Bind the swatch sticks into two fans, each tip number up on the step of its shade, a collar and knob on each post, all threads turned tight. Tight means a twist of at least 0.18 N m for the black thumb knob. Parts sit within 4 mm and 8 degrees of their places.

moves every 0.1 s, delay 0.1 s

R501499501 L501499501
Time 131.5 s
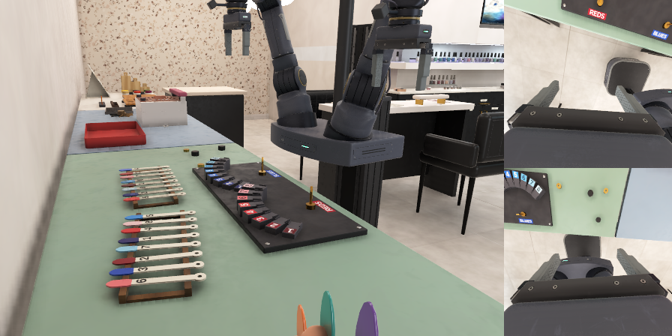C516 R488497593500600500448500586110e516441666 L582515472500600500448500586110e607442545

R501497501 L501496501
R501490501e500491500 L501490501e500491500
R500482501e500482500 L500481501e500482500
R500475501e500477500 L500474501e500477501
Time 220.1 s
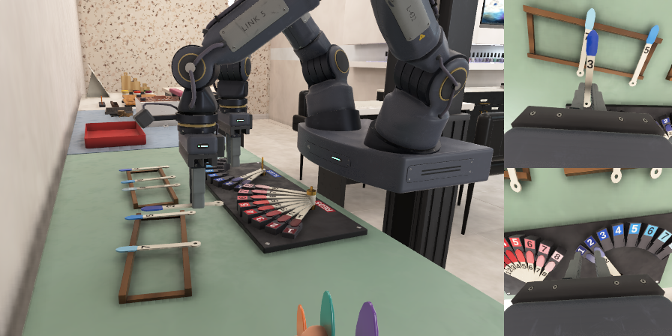C516 R488562483500600500465500594025e504442529 L478562413497600499468500595012e543455409

R458499530500501500500 L514499555500494501500e495487523
R457500531 L514499556500493502500e494488525
R459500530 L514499555499493502500e493489529
R459500530 L514499555499493501500
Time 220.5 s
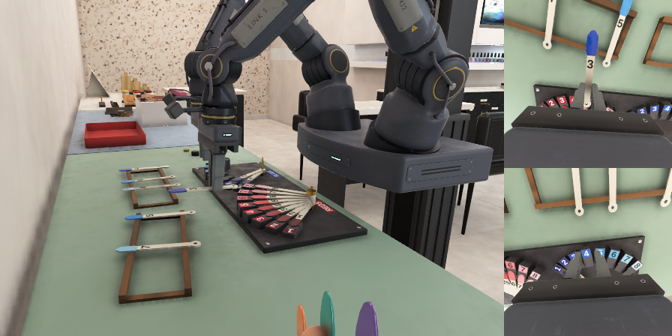C516 R469562496500600500466501594025e498445540 L484562437495600498459500591012e541449420

R458499531500501501500 L515500556500493501500
R458499531 L515499555500493501500
R457500531 L515499556499493502500
R458503530 L515499555499493502500
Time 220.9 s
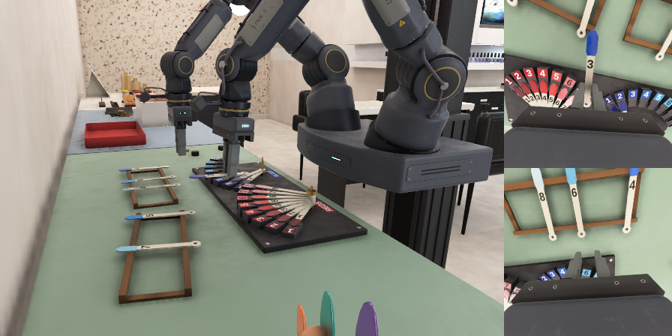C516 R451562510500600500467500594025e493449548 L490561460493600496450500587012e538444435

R460507529500501500500 L514500554500493501500
R465515525 L515500555500493501500
R473522519 L514500554499494501500
R484520512 L514499552499494502500
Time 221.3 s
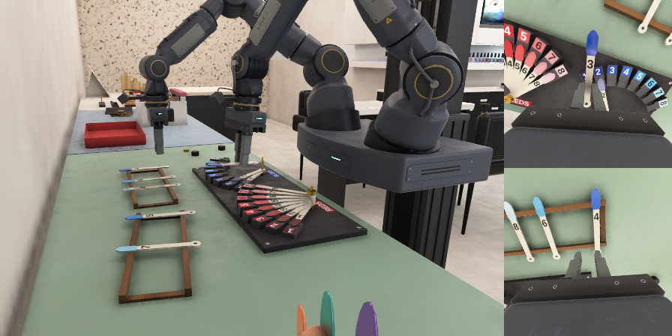C516 R432567523501600499468501595025e485461554 L497562487491599493441500581012e537442458

R492513506e492514503 L513500548500494501500e501503535
R498505501e496507502 L511502537500495501500e499505526
R500501499 L508504525500497501500
L505504513
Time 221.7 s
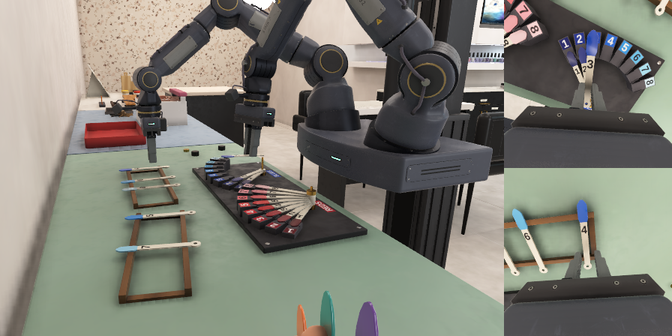C516 R429572526501600499468501595025e482464555 L501562504491599492435500576012e537443469

L503503505
L501501500500500500500
hold
hold
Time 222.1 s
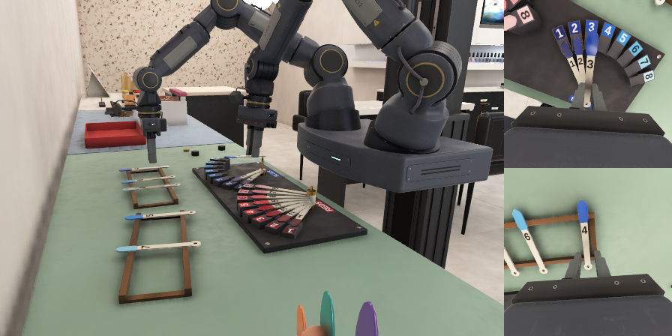C516 R429572525500600500468501595025e482464555 L502564507490599491434500575012e537444473

hold
L501499500
hold
R502499498 L502499499
hold
hold
L501500499
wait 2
R501501499
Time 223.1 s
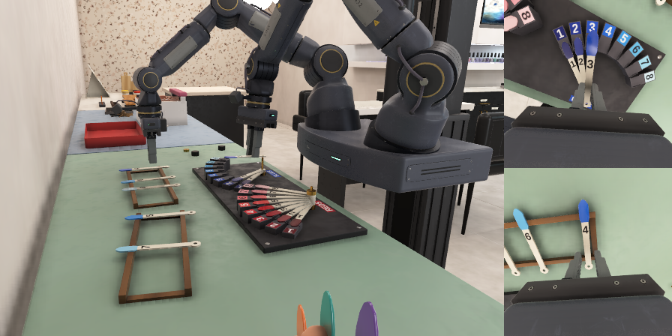C516 R429572525500600500468501595025e483464554 L502564507490599491434500575012e537444473

R502503499500501500500 L501500499
R502507499 L501501499
R502510499 L501502499
R501509499 L501503499
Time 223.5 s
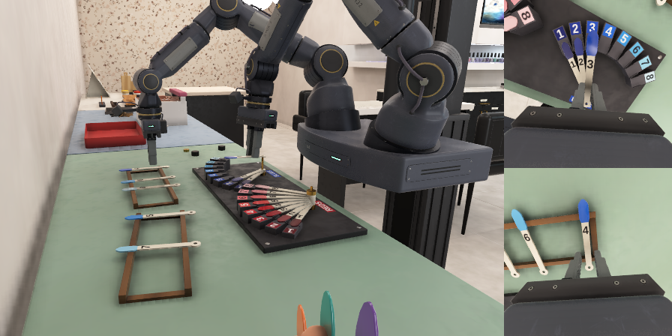C516 R429574525500600499468501595025e482465554 L502564507490599491434500575012e537444473

R501506500501500501476 L501503499
L502503500
R502500499500500500500 L502503500
hold
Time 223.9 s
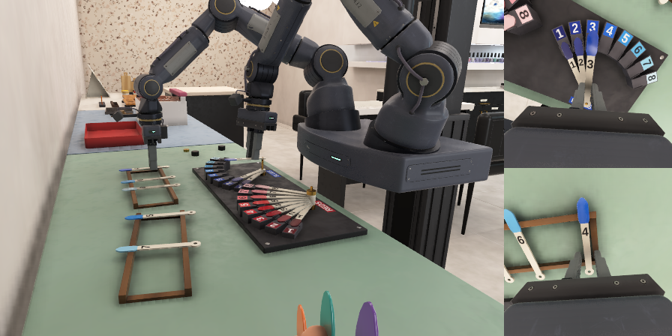C516 R429577525500600500469500595025e481467553 L502565507490599491434500575012e536445473

hold
hold
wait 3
L502501500
L501504500
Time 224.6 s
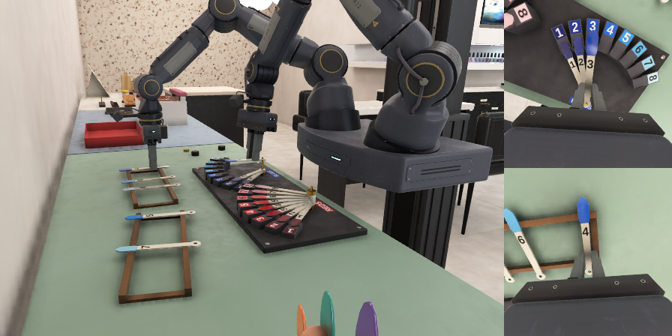C516 R429577525500600500469500595012e481467553 L502566507490599491434500575012e536445474

L501506500
L501506500501500499500
L501507500503500497500
L501509500504500496500
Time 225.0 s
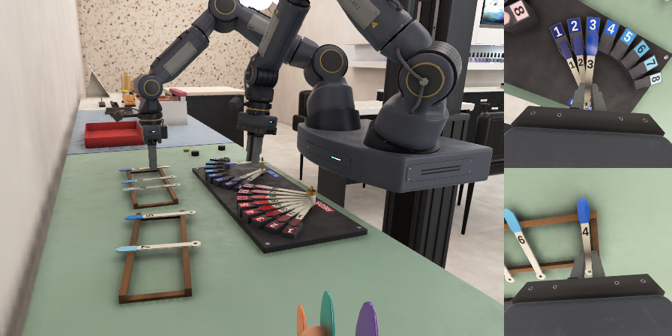C516 R429577525500600500469500595012e481467553 L502568507491599492434500575012e535447474

L501509499505500495500
L501508499504500496500
L501507499503500496500
L501505500502500497512
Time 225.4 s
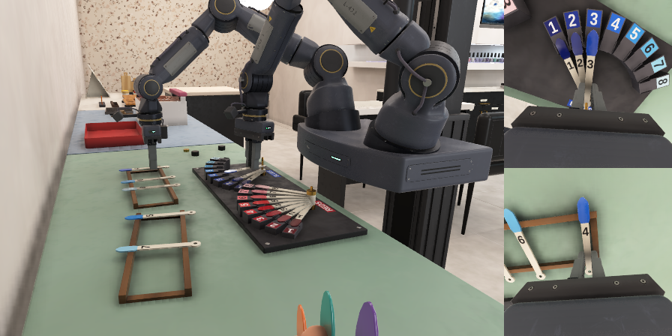C516 R429577525500600500469500595012e481467553 L502572507497600498434500575012e530450470

L501503499
L501501499501500500500
hold
L501498500
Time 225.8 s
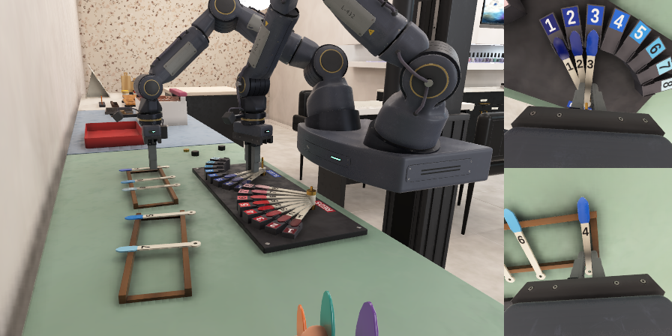C516 R429577525500600500469500595012e481467553 L502574507500600500434500575012e528452468

L501489500
R501498500 L501479499
R501491500 L499473496
R502482500 L497474493500501500500
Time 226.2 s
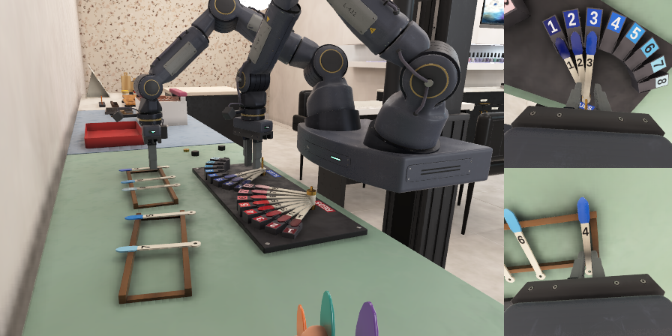C516 R429577525500600500469500595012e481467553 L502570507500600500434500575024e530450466

R508471501 L492483484500503500500
R517465504500499501500 L486493475500505500500
R531469507500498502500 L481499465500507500500
R543479509499497502500 L477500459500508500500e493508467
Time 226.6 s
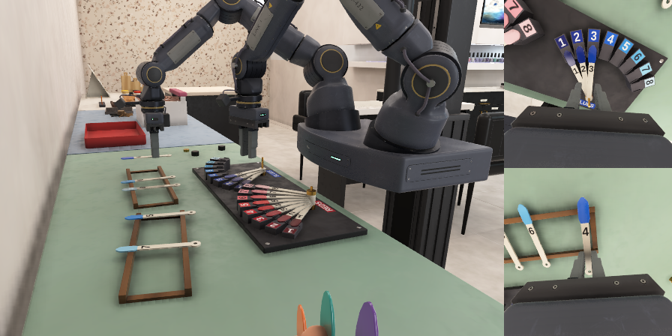C516 R432567526499600500468500595012e486459555 L498562500500600500437500578024e532446459

R551489508499497502500 L475499456500509500500e494509465
R554496505499497502500 L475499457500509500500e496510468
R555499500499496502500 L476499457500509501500e497510470
R556499496499496502500 L475500456500509501500e497511471
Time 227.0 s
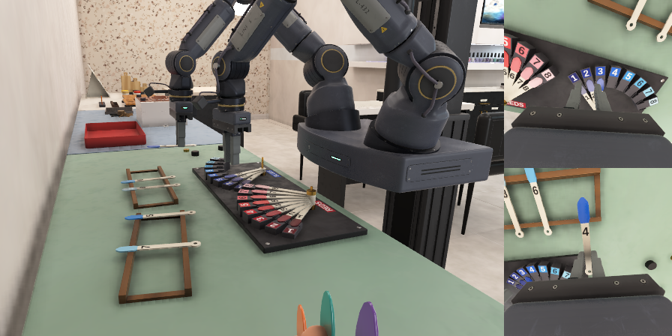C516 R452561529496600498464500593012e498445560 L488562483501600500448500585024e530450445

R554499489499496502500 L476499458500509500500e497512474
R553499485499497502500 L476500457499509500500e497514475
R552499480499497502500 L475499457499509501500
R551499475499496502500 L475500456500509501500
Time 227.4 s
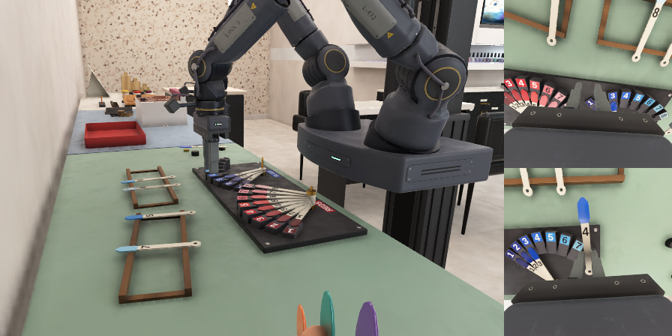C516 R475561525492600496459500591012e508437558 L477562465500600500460500592024e529455433

R548500471499496502500 L475503457500509500500
R544501471499497501500 L476508458500508500500
R534502475499498501500e509496470 L479516464500507500500
R523504482500498501500e506499474 L484521472500506501500
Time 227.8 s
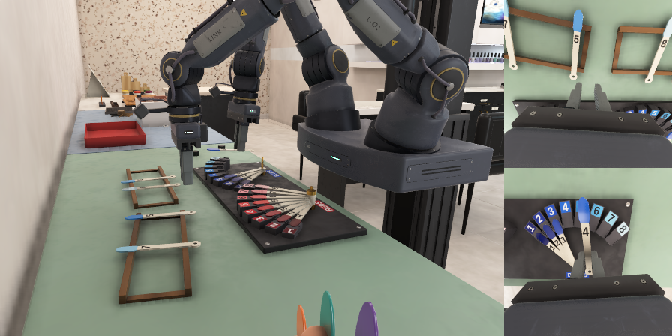C516 R495561513489599494454500589012e515432546 L466564446500600500472500596024e527462424

R512504490 L491519483499504501500
R505503496 L496513492
R502501499 L499506498
L500502499500500500500
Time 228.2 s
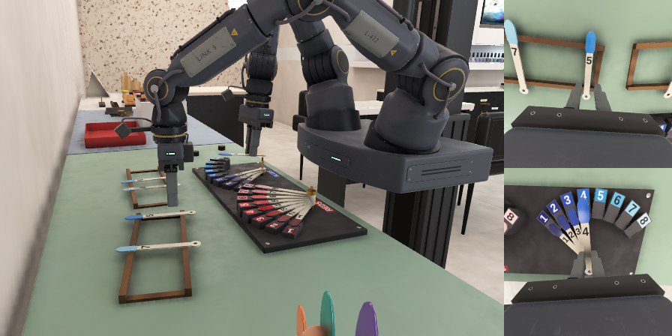C516 R501563508489599494453500588012e517432537 L461572438500600500478500597024e524470421

hold
hold
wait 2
R500500501
hold
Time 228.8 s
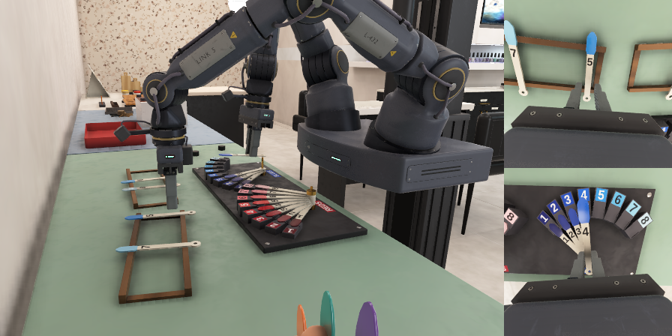C516 R501563508489599494453500588012e517432537 L461572438500600500478500597024e524471421

hold
R501500501
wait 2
L501501501
R501500501 L502504500500499500500
R501501501 L502509500
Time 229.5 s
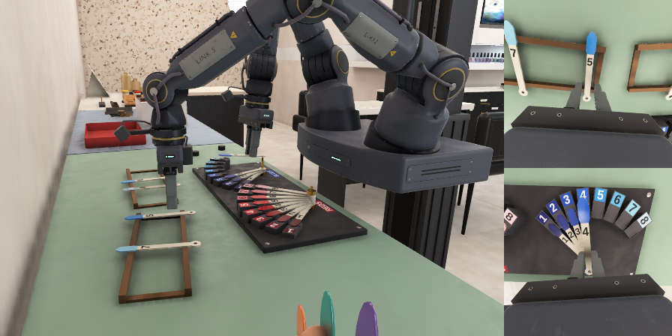C516 R501563508489599494453500588012e516432537 L461573438500600500477500597024e524471421

R502503500 L501511500
R501503500 L501509501
R501503500 L501505500500500500476
R501503501 L501503500
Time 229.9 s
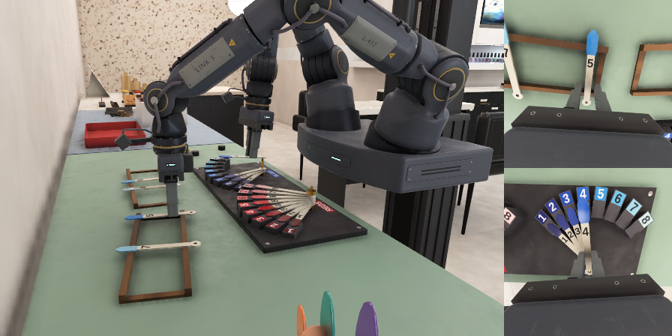C516 R501565508489599494453500588012e516432536 L461577438500600500477500597024e523473421

R502503501
R502502501
L501499501
R502500501500500500500
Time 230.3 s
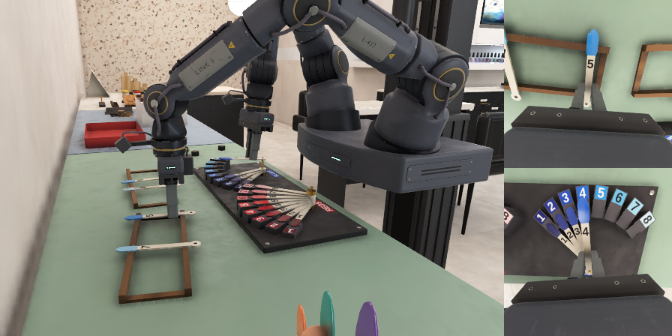C516 R501566509489599494453500588012e516433533 L461578437501600500477500597012e523474421

hold
hold
hold
R501502501
R501504501
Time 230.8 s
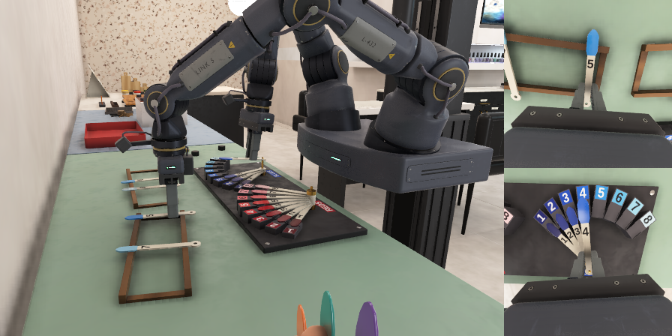C516 R501566508488599494453500588012e516433533 L461578438500600500477500597012e523473421

R501506501
R502507501501500499500
R501508501502500497500
R501508501503500495500
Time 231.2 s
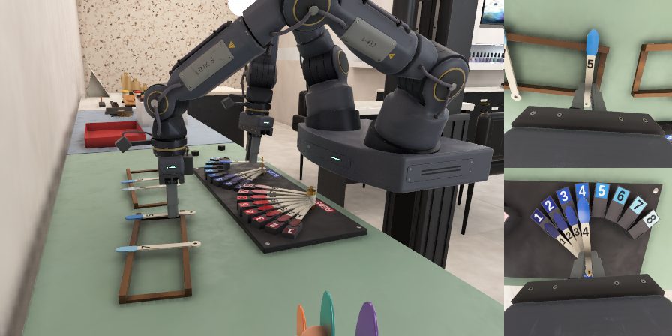C516 R501569508489599495453500588012e516434530 L461578438500600500477500597012e523473421

R501508501503500494500
R501507500503500494500
R501506500502500495500
R501504500501500497512 L501498500
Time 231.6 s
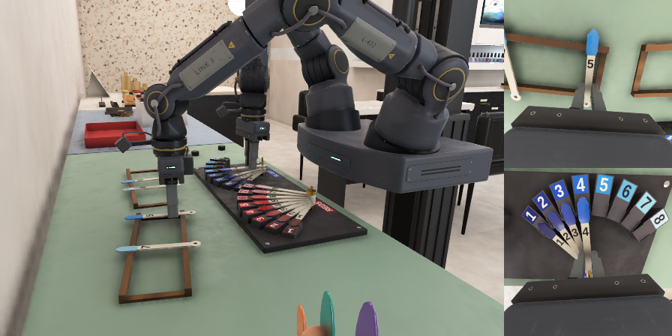C516 R501572508498600499453500588012e507439533 L461578438500600500477500597012e523473421

R501502500 L501491500
R501501500 L502482501
L509471503500500501500
R501498501 L518465505
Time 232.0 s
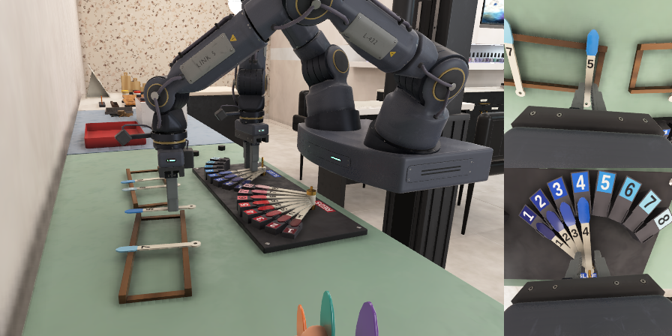C516 R501573508500600500453500588024e504440534 L462571438500600500477500597012e525468421

R501489501 L531470510499500501500
R500480501 L542479515499500501500e525467497
R497475502 L548489521500499501500
R491476504 L550496525500499502500
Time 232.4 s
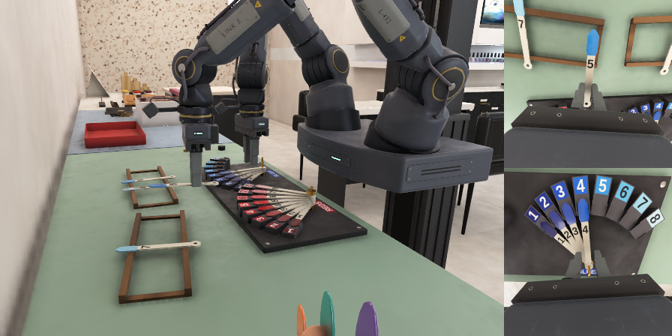C516 R501568509500600500453500588024e506438539 L475562443498600499477500597012e533457421

R479484509500501500500 L546500529
R468494513 L541500531500500501500
R456500513500502500500 L534500533500499501500
R448500512500502500500 L530499537499499502500
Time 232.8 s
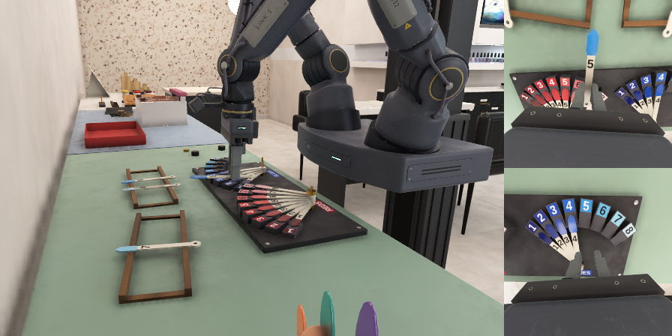C516 R487562513500600500454500589024e506437551 L495562457495600499475500597012e541445427

R446500507500502500500 L525499540499500502500
R447500501500503500500e479519506 L520499543500500502500
R447500492e478521499 L515500546500499502500
R448500486500502501500e477522492 L510500548500499502500
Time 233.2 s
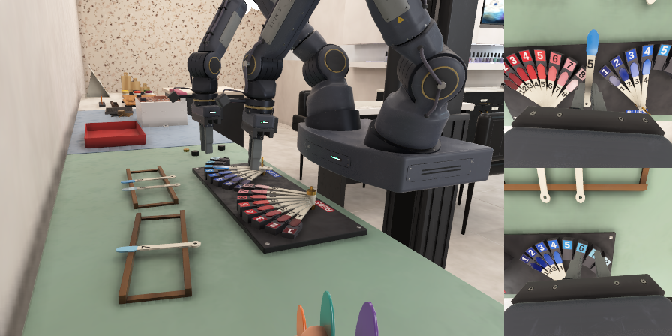C516 R467563515501600500457501590024e500443554 L503562472492600498475500597012e541441437

R451502479500503501500e476525485 L504500550500500502500e490503534
R453507474500503501500 L499499553500500502500e489506535
R460516472500502501500 L494500554500500502500e489509537
R469521475500501501500 L491500552500500502500e489511537
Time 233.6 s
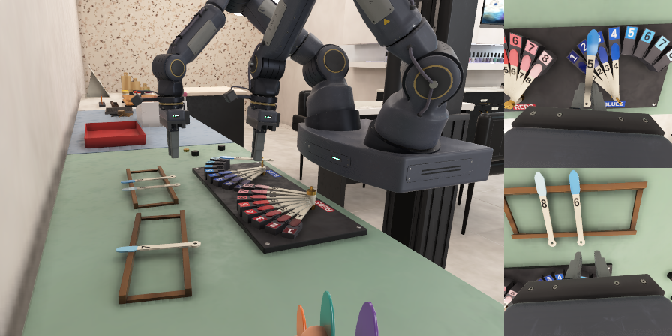C516 R446565506501600500461501592024e490453549 L504562494490599497474500597012e537442453

R482519483500501501500 L491502540e490512529
R491513490 L493503530500499501500e492511522
R497506496 L496503515
L499503506
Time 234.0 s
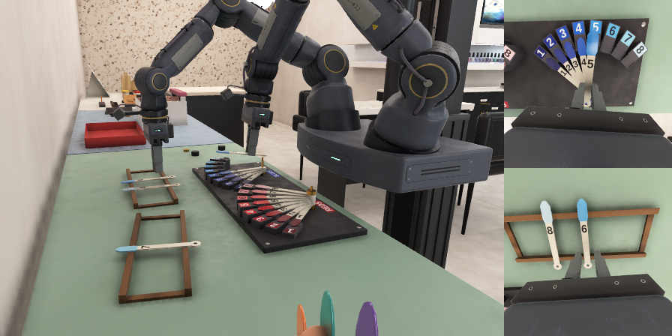C516 R439572499500600500462500592024e483464542 L500563510488599496473500596012e534446466

hold
hold
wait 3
R501498499
hold
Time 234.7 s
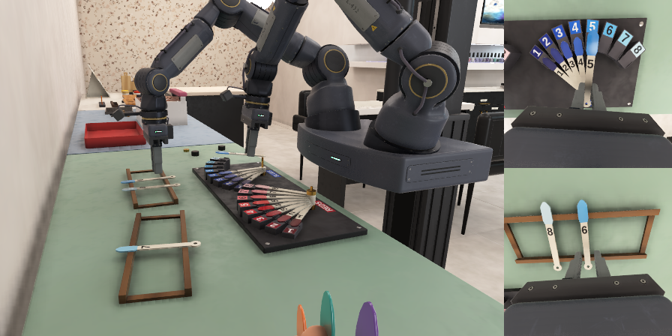C516 R438573499500600500462500592024e483464542 L500564511488599497473500596012e533447467

hold
hold
R502501499
R502504498 L501500499
R502509498 L502501499
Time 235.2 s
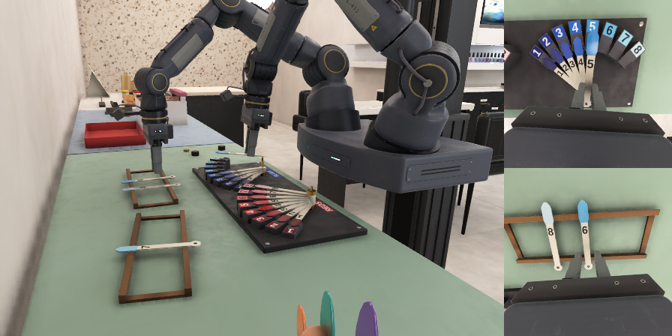C516 R438572499500600500462500592024e483464541 L500564511488599497473500596012e533447467

R502511499 L502502499
R502510500 L501503499
R501506500500500500476 L501503499
L501503500
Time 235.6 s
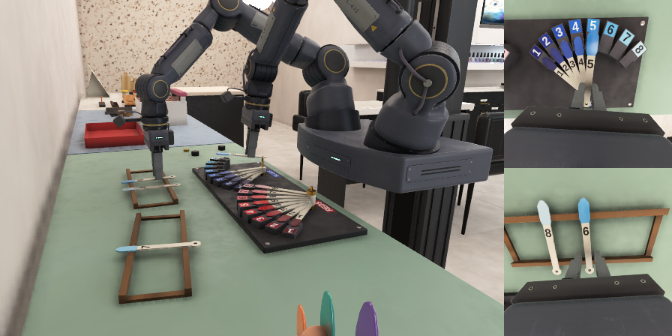C516 R439577499500600500462500592024e482467540 L500565511488599497473500596012e533447468

L502503500
hold
hold
hold
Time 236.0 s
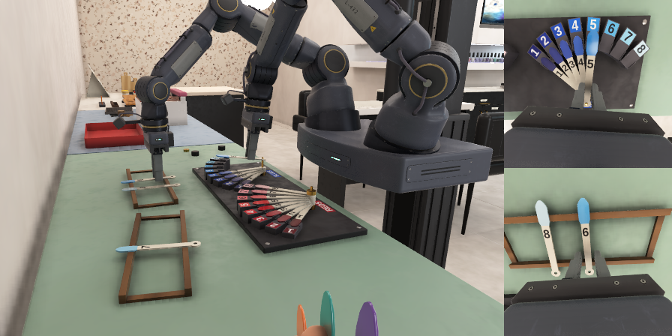C516 R439577499500600500462500592024e481467540 L500566511488599496473500596012e532448468

hold
hold
hold
L502501500
L502504500
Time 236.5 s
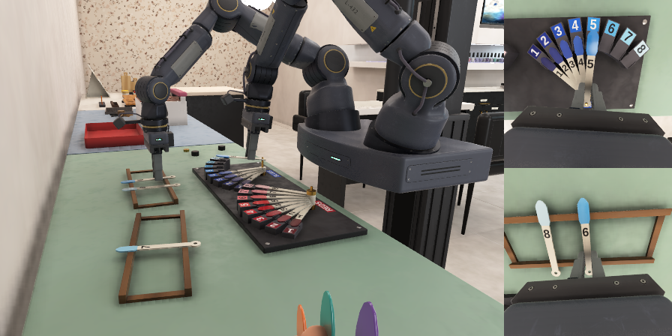C516 R439577499500600500462500592012e481467540 L500566511488599496473500596012e532448468

L502506500
L501507500501500498500
L501508500502500495500
L501509500502500492500
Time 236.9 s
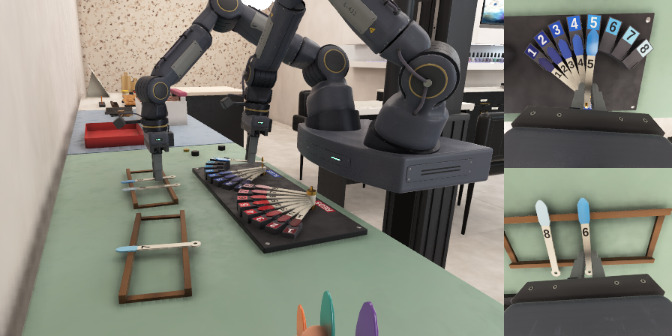C516 R439577499500600500462500592012e481467540 L500569511490599497473500596012e531449469

L501508499502500492500
L501506499502500494512
L501504500
L501502500
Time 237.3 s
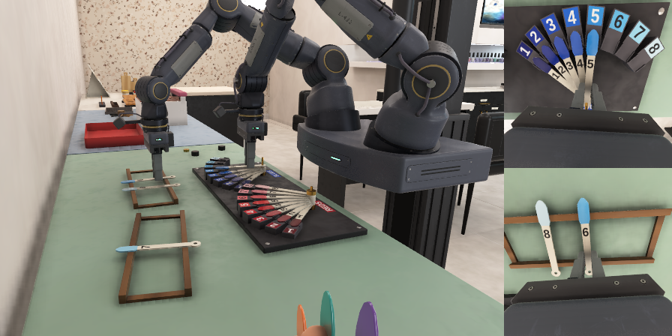C516 R439577499500600500462500592012e481467540 L500572510500600500473500596012e526455464

hold
L501498499500500500500
L501490499
L500481499
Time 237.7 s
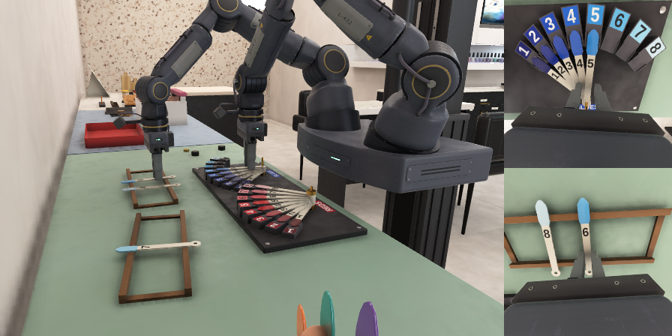C516 R439577499500600500462500592012e481467540 L500572510500600500474500596024e525455464

L500476496
L499477491
L496485480500501500500
L492495469
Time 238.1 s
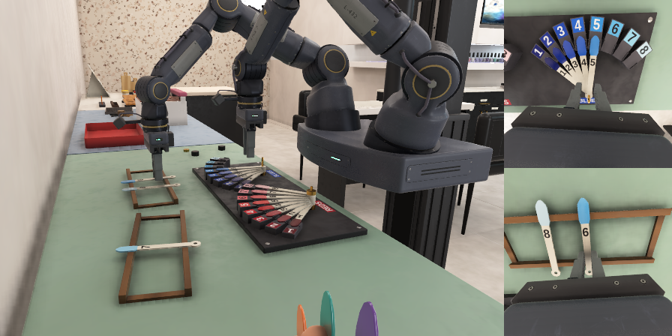C516 R439577499500600500462500592012e481467540 L499563508500600500474500596024e529451460

L488499458500501500500e500501467
R501498500 L486500451500501500500
R501491500 L486499447500501500500
R502482500500501500500 L485499446500501500500
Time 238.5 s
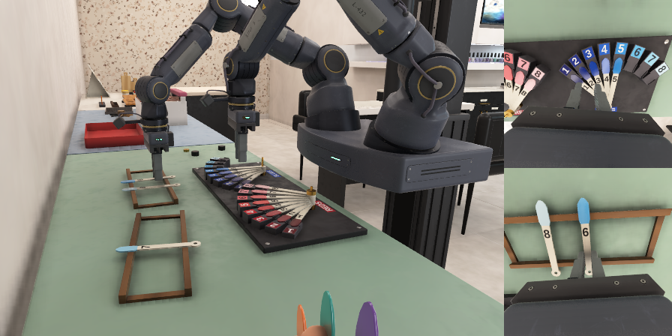C516 R439577499500600500462500592012e481467540 L494562490500600500475500597024e530450447

R508471501 L485499446500502500500
R516466503500502501500 L485500447
R528469506500505502500 L485499447499501500500
R538478508499507502500 L485499447499501501500
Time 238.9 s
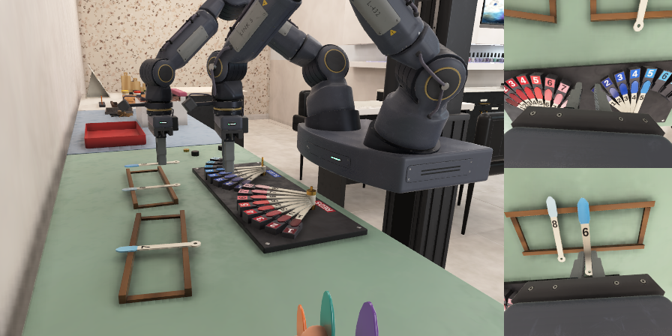C516 R443565500499600499464500593012e486459543 L487562467501600500477500597024e533451433

R547489510499508502500 L485499447500501501500e507509470
R552496512499508503500 L485500446500501500500e506512470
R553499512500508503500 L485500447500502500500e505513474
R553500512500509502500 L485500448e505513477
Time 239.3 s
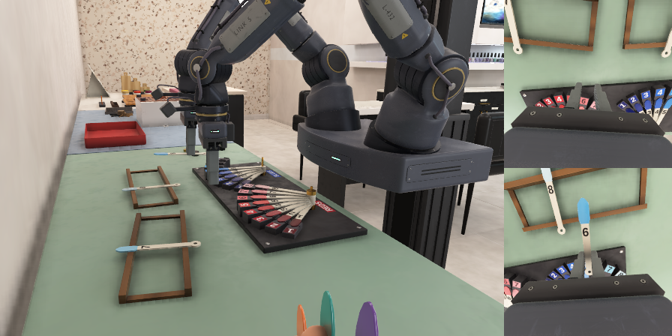C516 R466561505494600498477500597012e500442546 L479562441500600501480499598024e536455417

R554500512500509502500 L485499447499501500500e504514479
R555499513499509503500 L485500447499501500500
R552499512499508503500 L485503448
R548501511500508502500 L486507449500501501500
